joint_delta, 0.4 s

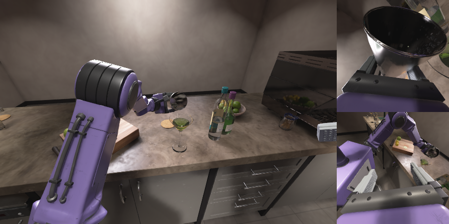R joints 118 58 112 113 133 79 -68, 305 -48 426, -14 88 -46, 90 31 31, 94. L joints 147 5 -32 99 137 -61 4, 661 422 218, 95 -19 -24, -30 -39 -87, 74. Torso joints 783. Camera 122 54 552, 68 51 -52, 60 -80 0

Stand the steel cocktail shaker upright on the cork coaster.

R500500500501500500500500 L493514504486472509540490
